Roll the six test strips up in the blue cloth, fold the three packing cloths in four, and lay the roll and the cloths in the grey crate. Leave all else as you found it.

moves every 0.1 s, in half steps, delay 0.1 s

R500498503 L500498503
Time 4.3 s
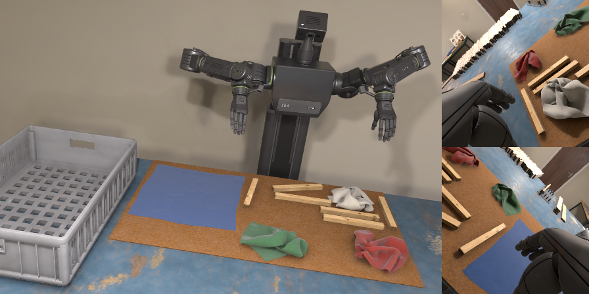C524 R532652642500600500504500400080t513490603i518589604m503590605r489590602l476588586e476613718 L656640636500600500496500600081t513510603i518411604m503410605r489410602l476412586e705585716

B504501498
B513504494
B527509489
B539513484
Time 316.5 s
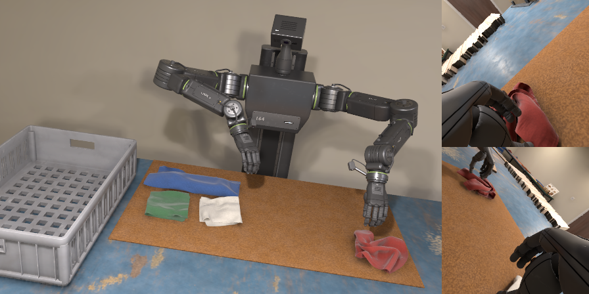C524 R541667589508599485550483415040t513513604i518566605m503566605r489566603l477568592e460611650 L633681550500600500509500600036t513485604i518437606m503436605r489436602l476434592e675620637

L496560499
R500498503 L500554500
L499546502e490514490
L499536502
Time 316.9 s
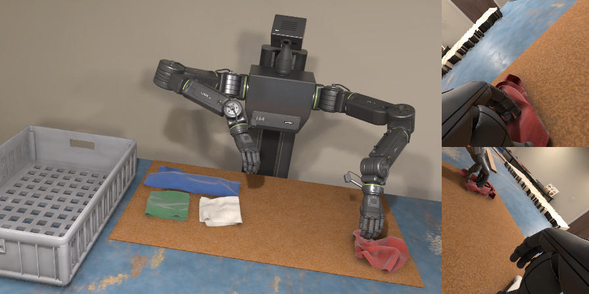C524 R541666589508599485550483415040t513513604i518566605m503566605r489566603l477568592e460611650 L632691549500600500508500600036t513485604i518437606m503436605r489436602l476434592e673624634

L499526502
L500514503
Li500499500
hold
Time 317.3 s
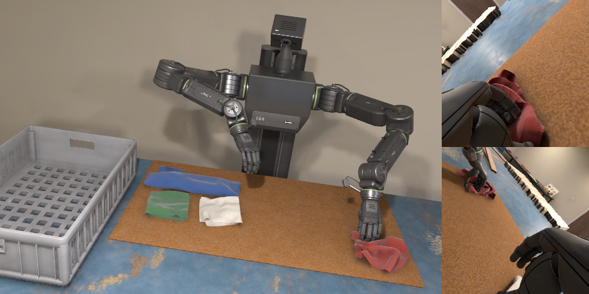C524 R541666589509599485550483415040t513513604i518566605m503566605r489566603l477568592e460611650 L632695549500600499508501600035t513485604i518437605m503437605r489436602l476434592e672626633

hold
Lt500499500i500501500r500501500l500501500
Lt500495500i500504500m500504500r500505500l500505500
hold
Li500504500m500504500r500505500l500505500
Lt500496500i500505500m500504500r500505500l500505500
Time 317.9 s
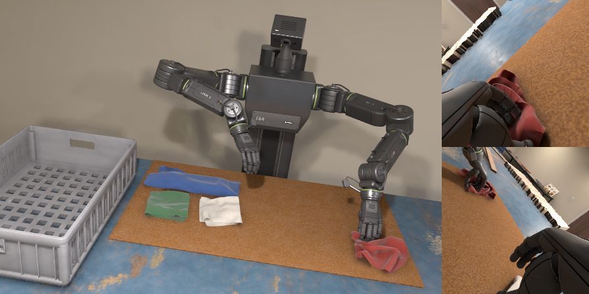C524 R541666589509599485550483415040t513513604i518566605m503566605r489566603l477568592e460611650 L632695548500600499508501600030t513482604i518438605m503440605r489440602l476438592e672626633

Lm500504500r500505500l500505500
Lt500496500i500505500m500504500r500505500l501505500
Lt500496500i500505500m500504500r500505500l501505500
Lt500496500i500506500m500505500r500505500l500505500
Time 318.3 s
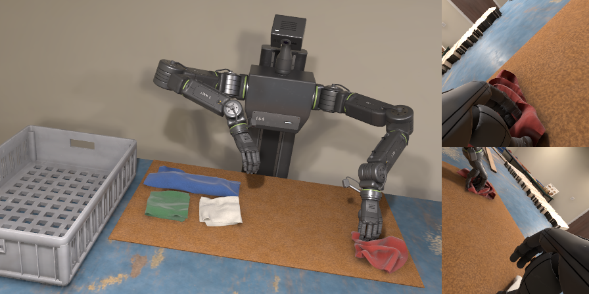C524 R541666589509599485550483415040t513513604i518566605m503566605r489566603l477568592e460611650 L632695548499600499508501600024t513478604i517440605m503443605r489445602l477444592e672626633

Lt500496500i500506500m500505500r500505500l500505500
Lt500496500i500501500m500505500r500505500l500505500
Lt500496500m500505500r500505500l500505500
Lt499496500m500506499r500505500l500505500
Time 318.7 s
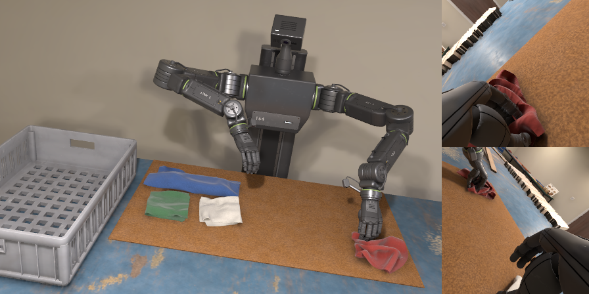C524 R541666589509599485550483415040t513513604i518566605m503566605r489566603l477568592e460611650 L632695548499600499508501600016t513473604i517443606m504446606r489452602l477450592e672626633

Lt499496500m500501499r500506500l500505500
Lt500495500r500506500l500506500
Lt500495500r500506499l500505500
Lt500495500
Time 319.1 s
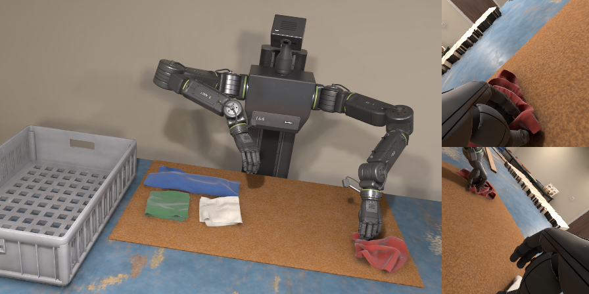C524 R541666589509599485550483415040t513513604i518566605m503566605r489566603l477568592e460611650 L632695548500600499508501600012t513469605i517443606m504447605r489458603l476457592e672626633

Lt500494500
Lt500494500
Lt500493499i501502500m500501500r500499500l500499500
Lt500492497i500505499m500502499r500490500l500489500
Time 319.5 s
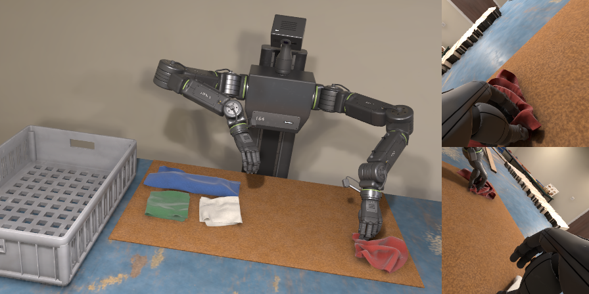C524 R541666589509599485550483415040t513513604i518566605m503566605r489566603l477568592e460611650 L632695549500600499508501600009t513466606i517442606m504446605r489461602l476460592e672626633

Lt501487495i500509498m500505499r500491500l500491500
Lt501486495i500509498m500506499
hold
hold
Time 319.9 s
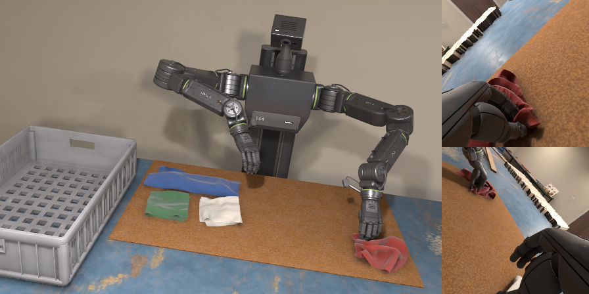C524 R541666589509599485550483415040t513513604i518566605m503566605r489566603l477568592e460611650 L632695549500600499508501600004t513462605i517444605m503447605r489453602l476451592e672626633

L500508503
hold
Lr500501500
L502508501
hold
Ll500501500
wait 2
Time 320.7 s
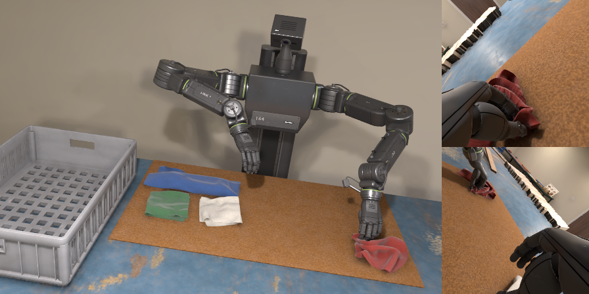C524 R541666589509599485550483415040t513513604i518566605m503566605r489566603l477568592e460611650 L632695548500600499508501600003t513462605i517445605m503448605r489453602l476452592e671626633

hold
hold
L502508501
hold
L500508500
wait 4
L500496503t501485494i500508498m500504498
L500484503t502478491i500512497m500506498
L499468504t502477490
L498454506m500507498
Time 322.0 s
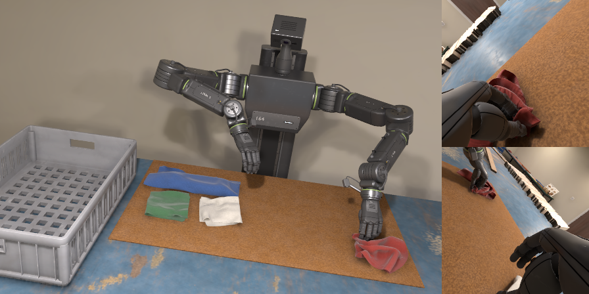C524 R541667589509599485550483415040t513513604i518566605m503566605r489566603l477568592e460611650 L632694548500600500508500600001t513461605i518447605m503448605r489453602l476452592e671625633

L497448508t502478490i499512496r500501500
L497450508
L497460505
L498472503
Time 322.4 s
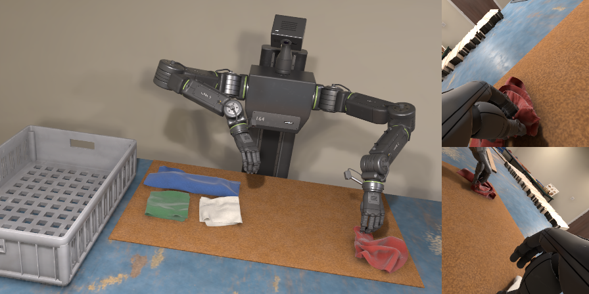C524 R541666589508599485550483415040t513513604i518566605m503566605r489566603l477568592e460611651 L632686549500600500508500600000t513461605i517447605m503449606r489454602l476452592e673623634

L500484503
Lm501507497
L500496503
hold
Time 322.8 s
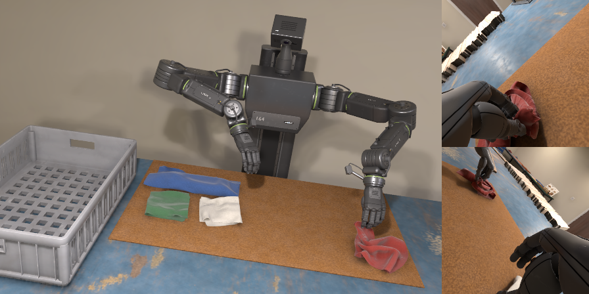C524 R541666589509599485550483415040t513513604i518566605m503566605r489566603l477568592e460611650 L632683549500600500508500600000t513461605i517447605m503449606r489454602l476452592e673621635

hold
R499498502502500497500t500497500i500502500m500502500r500503500l500503500 L499488502
R502498501503500492500 L498474503496502499500
R503496500506502487500m500502500 L498452503492504501500e507482510
R506494499509504484500 L498436506489506502500e513478516
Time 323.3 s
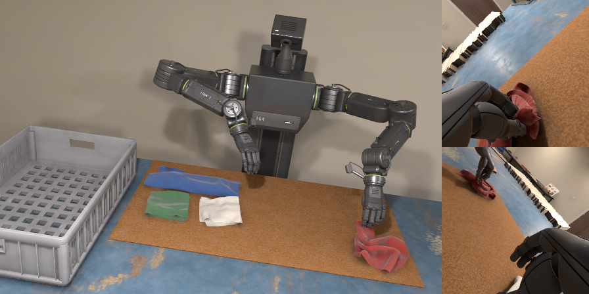C524 R541666589510599486549483415043t513511604i518567605m503567605r489568603l477570592e460611651 L631681549500600500508501600000t513461605i517447605m504449605r489454602l476452592e673621635

R507492497511506478500 L499424504486506502500e513478516
R507492497512506476500 L498420506486506502500e513476519
R507492497513506475500 L497418505486506502500
R507494497514506473500 L493416507486508502500
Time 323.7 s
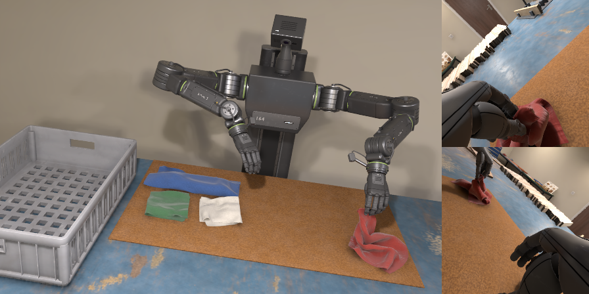C524 R543665588521597492545483412044t513511604i518568605m503568605r489569603l477571592e459613651 L631670549498600492512508599000t513461605i517447605m504449605r489454602l476452592e676617639

R507494497514506473500 L490418510484508501500
R508494499514506473500 L486418512484508501500
R508492496513506475500 L484420516486506502500
R507494497514506473500 L483420517485506504500
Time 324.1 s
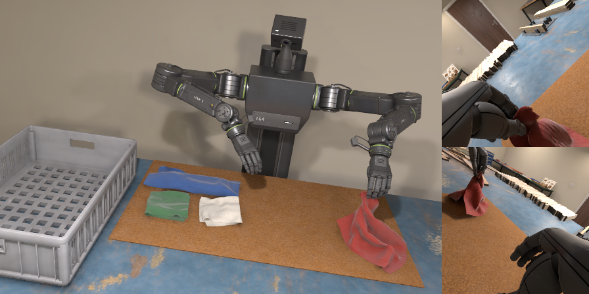C524 R544664588536593499539484409044t513510604i518568605m503568605r489569603l477571592e458615652 L630656550497599483516517597000t513461605i517447605m504449605r489454602l476452592e679614642

R507494497514506473500 L478422521485508504500
R508494499514506473500 L477424523483508503500e507480517
R508494499513506475500 L474424526485508504500
R508494499513506475500 L473426525485506504500
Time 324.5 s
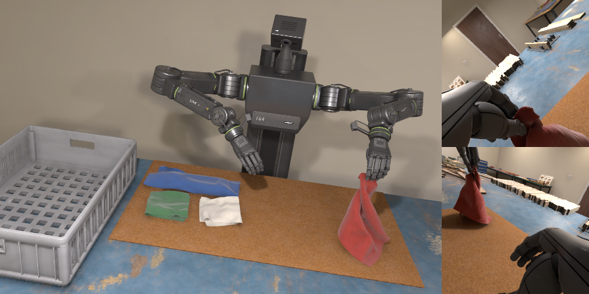C524 R546663587550587505534486407044t513510604i518568605m503568605r489569603l477571592e457618652 L626642553494597475520526595000t513461605i517447605m504449605r489454602l476452592e681611646

R507494497514506473500e498514499 L472426526485506504500
R508494496514506473500 L470426525485506504500
R510494497514506473500 L469428527485508504500
R508494499513506475500 L466430530485508504500
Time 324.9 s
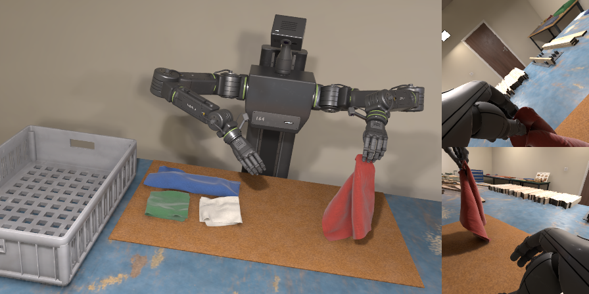C524 R548662587563577510528489405044t513510604i518568605m503568605r489569603l477571592e457620652 L622630557491594466522535591000t513461605i517446605m504449605r489454602l476452592e681608648

R508494499516506474500 L462434532485508504500
R508496499516506474500 L457436533485506504500
R508496499513506475500 L451442534486506502500
R508496499512506476500 L447450536488506504500e488476499
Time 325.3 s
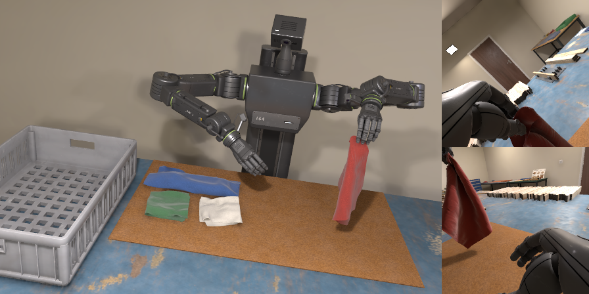C524 R550661586574566514524494403044t513510604i518568605m503568605r489569603l477571592e456624652 L615618561487590458525544586000t513460605i517446605m504449605r489454602l476452592e682606650

R507496500511506478500 L447456536490506503500
R507496500511504481500 L449462535490506503500
R506496502509504484500 L456470530493504503500
R504498501506502487500 L463476525493504503500
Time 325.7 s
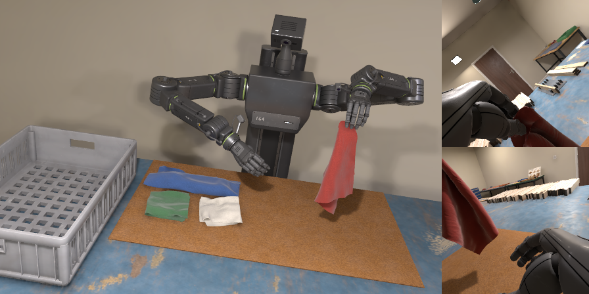C524 R552660585583554515520498402044t513510604i518568605m503568605r489569603l477571592e456628652 L606610567484587453527549583000t513460605i517446605m504449605r489454602l476452592e680602650

R504498501504502491500 L472482519
R503498502503502492500 L480486515496502502500
hold
R500498503 L495496507
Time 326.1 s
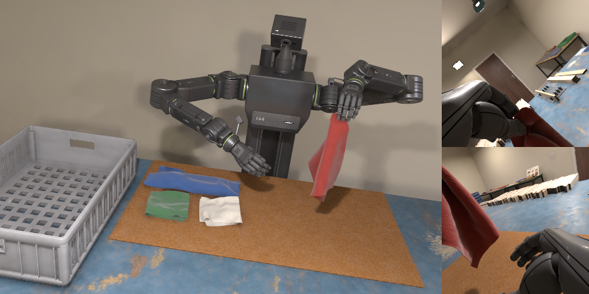C524 R553659585586548516519500402044t513510604i518568605m503568605r489569603l477571592e456631652 L601606570482585451528552581000t513460605i517446605m504449605r489454602l476452592e678600649

hold
hold
hold
hold
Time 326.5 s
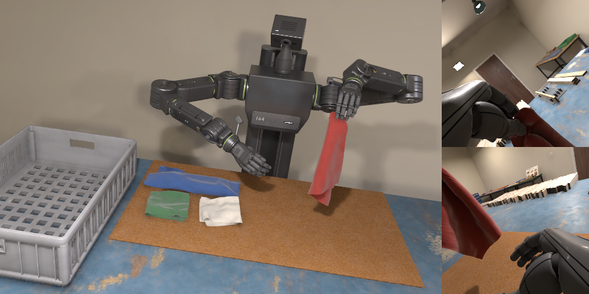C524 R553659585587547516518500402044t513510604i518568605m503568605r489569603l477571592e456631652 L600606571482585450528553580000t513460605i517446605m504449605r489454602l476452592e678600649

hold
hold
hold
hold
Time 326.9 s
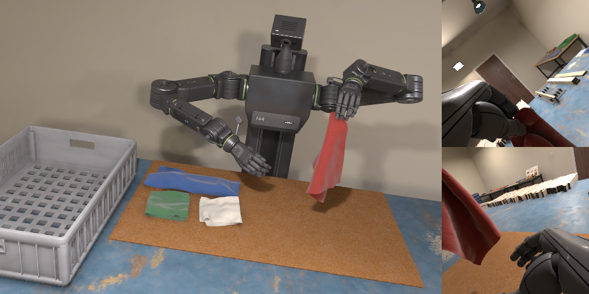C524 R553659585587547516518500402044t513510604i518568605m503568605r489569603l477571592e456631652 L600606571482585450528553580000t513460605i517446605m504449605r489454602l476452592e678600649

hold
hold
hold
hold
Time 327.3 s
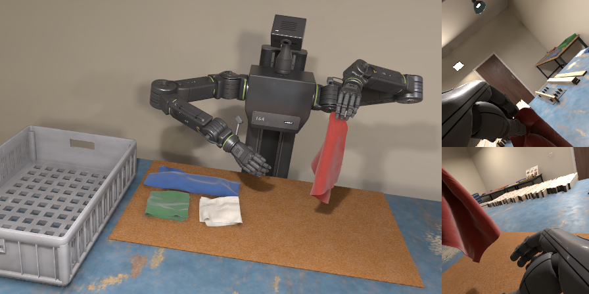C524 R553659585587547516518500402044t513510604i518568605m503568605r489569603l477571592e456631652 L600606571482585450528553580000t513460605i517446605m504449605r489454602l476452592e678600649

hold
hold
hold
hold
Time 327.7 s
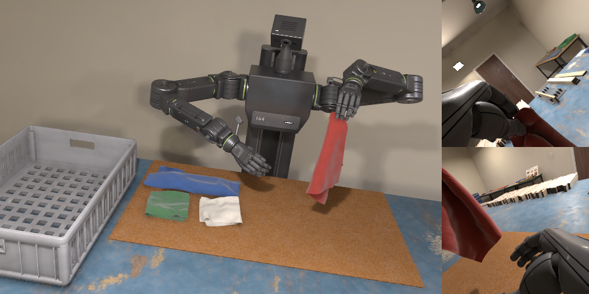C524 R553659585587547516518500402044t513510604i518568605m503568605r489569603l477571592e456631652 L600606571482585450528553580000t513460605i517446605m504449605r489454602l476452592e678600649

hold
hold
hold
hold
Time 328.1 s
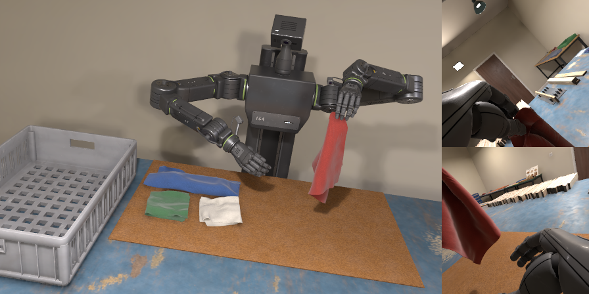C524 R553659585587547516518500402044t513510604i518568605m503568605r489569603l477571592e456631652 L600606571482585450528553580000t513460605i517446605m504449605r489454602l476452592e678600649

hold
hold
hold
hold
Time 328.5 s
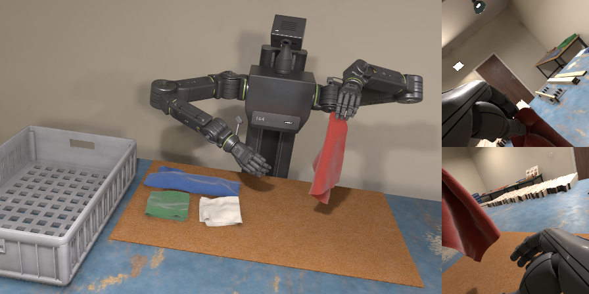C524 R553659585587547516518500402044t513510604i518568605m503568605r489569603l477571592e456631652 L600606571482585450528553580000t513460605i517446605m504449605r489454602l476452592e678600649

hold
hold
hold
hold
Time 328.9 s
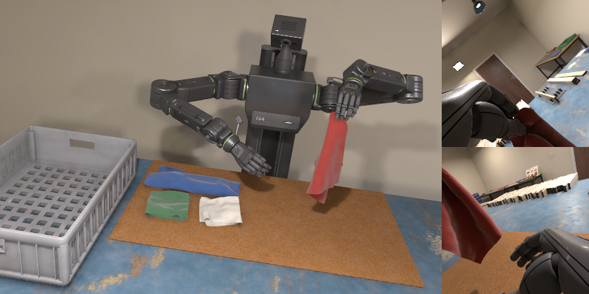C524 R553659585587547516518500402044t513510604i518568605m503568605r489569603l477571592e456631652 L600606571482585450528553580000t513460605i517446605m504449605r489454602l476452592e678600649

hold
hold
hold
hold
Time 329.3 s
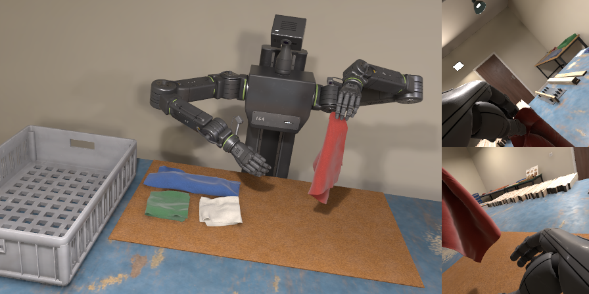C524 R553659585587547516518500402044t513510604i518568605m503568605r489569603l477571592e456631652 L600606571482585450528553580000t513460605i517446605m504449605r489454602l476452592e678600649

hold
hold
hold
hold
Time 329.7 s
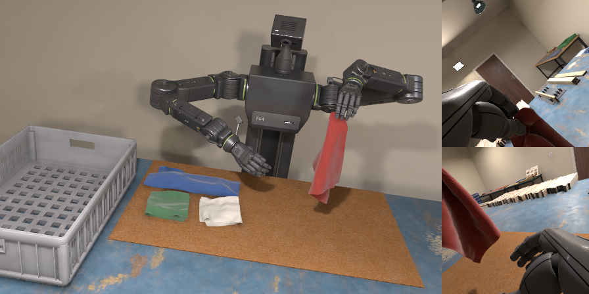C524 R553659585587547516518500402044t513510604i518568605m503568605r489569603l477571592e456631652 L600606571482585450528553580000t513460605i517446605m504449605r489454602l476452592e678600649

hold
hold
hold
hold
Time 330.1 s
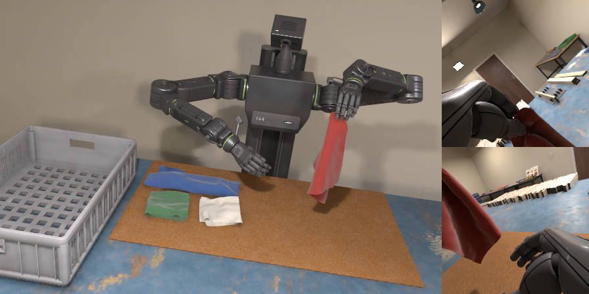C524 R553659585587547516518500402044t513510604i518568605m503568605r489569603l477571592e456631652 L600606571482585450528553580000t513460605i517446605m504449605r489454602l476452592e678600649

hold
hold
hold
hold
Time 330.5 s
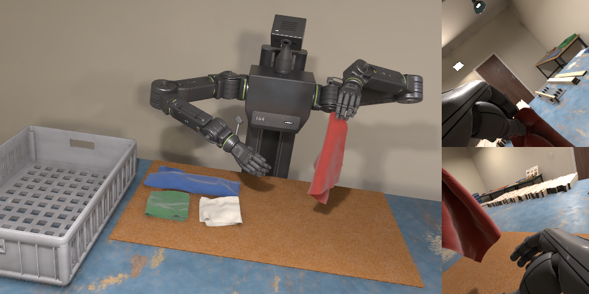C524 R553659585587547516518500402044t513510604i518568605m503568605r489569603l477571592e456631652 L600606571482585450528553580000t513460605i517446605m504449605r489454602l476452592e678600649

hold
R496500502499496504500t500503500i500498500m500498500r500498500l500499500 L489502505
R492500501496490509500t500504500m500499500r500495500l500495500 L477504505
R484500501491484516500t501513498i500494499m500497499 L460510508
R478500499488478521500t500502500i500499500m500499500l500497500 L446514511501500498500
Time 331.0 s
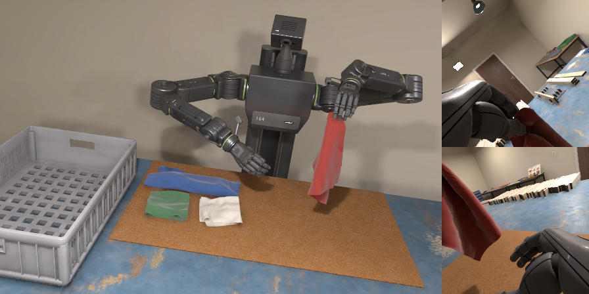C524 R552659585585550518521499402040t513513604i518566605m503567605r489566603l477568592e456632652 L598607571482585450528553580000t513460605i517446605m504449605r489454602l476452592e678600648

R476502500488476524500t501510498i500494499m500496499 L439518513e465480473
R474502502487474525500t499496501i500500501m500498501 L436518514e459478471
R474502502489474526500m500499500 L436518514503500500500e456478472
R474502502489474526500i500502500 L436518514e456482469
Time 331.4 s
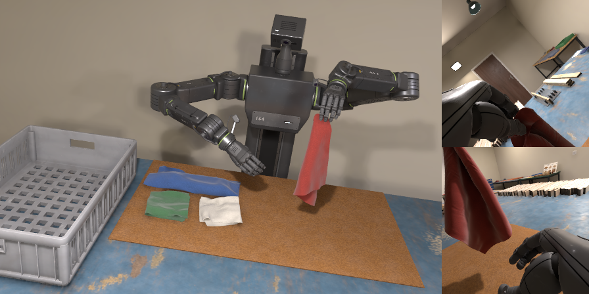C524 R547661585574563525535497407031t513519604i518562605m504564605r489564603l477566592e456633652 L588610573483585451528552581000t513460605i517446605m504449605r489454602l476452592e672597644

R476502500487474525500 L439524513504500498500e456486469
R477502501487474525500t500499500 L448532512506502499500e461492472
R482504502484472526500 L471544509508502499500
R484504501485472524500 L499552504510500497500
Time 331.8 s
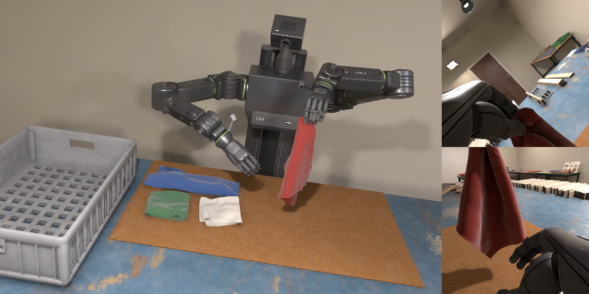C524 R542662585559575531550497413036t512515605i518563605m504564605r489564603l477566592e458632650 L578615575483587454529549582000t513460605i517446605m504449605r489454602l476452592e665594639

R488504499484472523500 L526554501510500497500
R493506500482472522500 L540552499510500497500
R494506498481472521500 L549546500508500499500
R497508500482472519500e515490482 L553544501507500497500
